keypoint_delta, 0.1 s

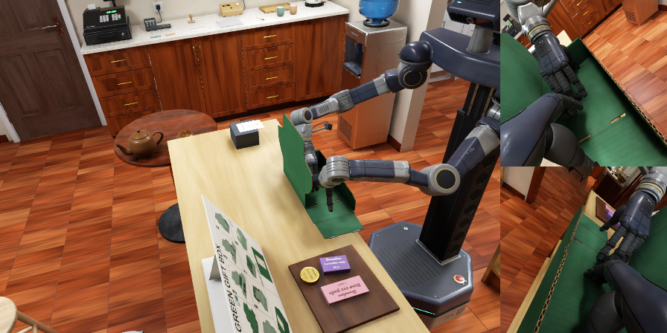R 175 899 1121, -1 100 -3, 10 -3 -99, 96, tips 15 -12 122, 21 104 125, 4 107 125, -12 107 122, -28 105 102. L 196 875 962, 1 100 -3, 29 -3 -96, 96, tips 16 13 122, 21 -106 124, 4 -107 125, -13 -107 122, -28 -103 103. Base. Camera 914, -4 60 80, 100 7 0

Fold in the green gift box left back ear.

R499508499503498494501501512t500504501i500502499m499496501r500500500l500500501 L509495495511484475510511472t499500500i500499500m500500501r500500500l500504501
